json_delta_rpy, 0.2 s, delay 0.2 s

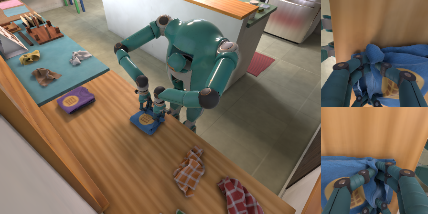R 371 -52 801, -1 7 -100, -99 -14 0, 0, tips 0 -6 142, 12 9 145, -12 8 144. L 364 62 802, 0 -6 -100, 99 12 -1, 2, tips 0 8 143, 12 -12 146, -12 -10 146. Base. Camera 884 626 1761, -46 -48 -74, -72 69 0

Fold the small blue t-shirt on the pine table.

{"right": {"position": {"x": 2.3, "y": 0.1, "z": 10.8}}, "left": {"position": {"x": 2.4, "y": -0.2, "z": 10.1}, "grip": 0.00}}
